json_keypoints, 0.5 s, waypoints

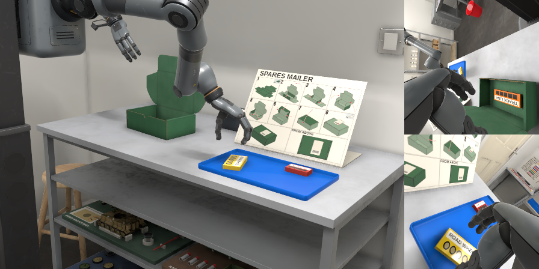R 445 -444 892, 0 0 -100, 43 -90 0, 69, tips 17 4 124, 27 89 125, 6 90 125, -16 90 121. L 538 144 1098, 51 -24 -82, 62 77 16, 63, tips 17 -7 123, 27 -86 125, 6 -86 125, -16 -86 121. Base. Camera -716 -1286 1307, 74 62 -28, 65 -76 2
{"right": {"points": [445.2, -443.4, 1011.5, 425.7, -403.4, 891.6, 464.1, -483.6, 891.5], "thumb": [16.8, 4.0, 123.6], "index": [27.5, 89.5, 124.8], "middle": [5.6, 89.5, 124.8], "ring": [-16.4, 89.7, 120.9]}, "left": {"points": [476.8, 172.6, 1196.6, 564.1, 175.5, 1104.4, 512.7, 111.7, 1091.1], "thumb": [16.9, -6.8, 123.5], "index": [27.1, -86.2, 124.9], "middle": [5.6, -86.4, 124.8], "ring": [-16.1, -86.2, 120.7]}, "base": [0.0, 0.0, 0.000]}

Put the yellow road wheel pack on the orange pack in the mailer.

{"right": {"points": [437.5, -463.0, 1001.1, 420.1, -421.7, 881.2, 454.5, -504.0, 881.0], "thumb": [16.8, 3.7, 123.6], "index": [27.3, 89.7, 124.8], "middle": [5.6, 89.5, 125.0], "ring": [-16.7, 90.0, 120.9]}, "left": {"points": [477.0, 172.5, 1196.7, 564.2, 175.3, 1104.6, 513.1, 111.7, 1091.3], "thumb": [17.0, -6.9, 123.5], "index": [26.9, -86.5, 124.8], "middle": [5.6, -86.7, 124.8], "ring": [-15.9, -86.2, 120.7]}}
